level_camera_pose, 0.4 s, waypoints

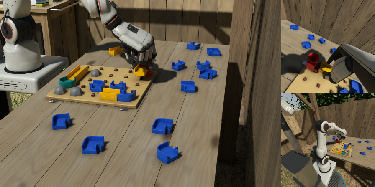R -1 473 1296, 7 97 23, 97 -1 -25, 19, tips 21 39 176, 21 95 178, 9 64 89, -15 60 80, -31 59 72. Base. Camera 545, 0 42 91, 100 1 0
R500618574507597523597499475019t500500500i500500500m500500500r500500500l500500500 B500500500

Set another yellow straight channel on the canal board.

R500624574507597523597499475004t501512498i502488497m500499500l501500500
